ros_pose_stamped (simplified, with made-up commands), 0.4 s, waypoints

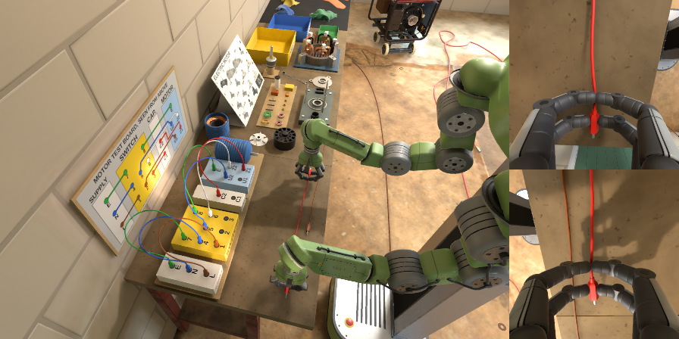R 469 -212 29, -5 8 -100, 100 -4 -5, 0, tips 18 -11 130, 18 4 131, -18 11 130, -18 -14 130. L 473 242 28, 2 -7 -100, -100 -1 -1, 0, tips 18 6 129, 18 -4 129, -18 -12 129, -18 12 129. Base. Camera 478 630 1042, 17 -63 -76, -97 -24 -1
right_pose: {position: {x: 0.4694, y: -0.2122, z: 0.0293}, orientation: {x: -0.723, y: -0.690, z: -0.008, w: 0.045}}
right_gripper: {position: 0.0000}
right_thumb: {thumb_x: 0.0184, thumb_y: -0.0106, thumb_z: 0.1299}
right_index: {index_x: 0.0184, index_y: 0.0039, index_z: 0.1307}
right_middle: {middle_x: -0.0184, middle_y: 0.0107, middle_z: 0.1296}
right_ring: {ring_x: -0.0184, ring_y: -0.0139, ring_z: 0.1298}
left_pose: {position: {x: 0.4732, y: 0.2423, z: 0.0275}, orientation: {x: 0.711, y: -0.702, z: 0.030, w: 0.020}}
left_gripper: {position: 0.0000}
left_thumb: {thumb_x: 0.0176, thumb_y: 0.0060, thumb_z: 0.1291}
left_index: {index_x: 0.0184, index_y: -0.0040, index_z: 0.1292}
left_middle: {middle_x: -0.0184, middle_y: -0.0116, middle_z: 0.1289}
left_ring: {ring_x: -0.0184, ring_y: 0.0121, ring_z: 0.1287}
base: {forward: 0.0000, left: 0.0000, turn_left: 0.000}

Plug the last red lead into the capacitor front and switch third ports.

right_pose: {position: {x: 0.5475, y: -0.2031, z: 0.0873}, orientation: {x: -0.767, y: -0.603, z: -0.151, w: 0.160}}
right_thumb: {thumb_x: 0.0184, thumb_y: -0.0044, thumb_z: 0.1268}
right_index: {index_x: 0.0184, index_y: -0.0060, index_z: 0.1247}
right_middle: {middle_x: -0.0184, middle_y: 0.0018, middle_z: 0.1250}
right_ring: {ring_x: -0.0184, ring_y: -0.0045, ring_z: 0.1259}
left_pose: {position: {x: 0.5445, y: 0.2353, z: 0.0842}, orientation: {x: 0.760, y: -0.612, z: 0.175, w: 0.134}}
left_thumb: {thumb_x: 0.0181, thumb_y: -0.0169, thumb_z: 0.1093}
left_index: {index_x: 0.0184, index_y: 0.0289, index_z: 0.0962}
left_middle: {middle_x: -0.0184, middle_y: 0.0215, middle_z: 0.0999}
left_ring: {ring_x: -0.0184, ring_y: -0.0209, ring_z: 0.0997}
base: {forward: 0.0000, left: 0.0001, turn_left: 0.000}
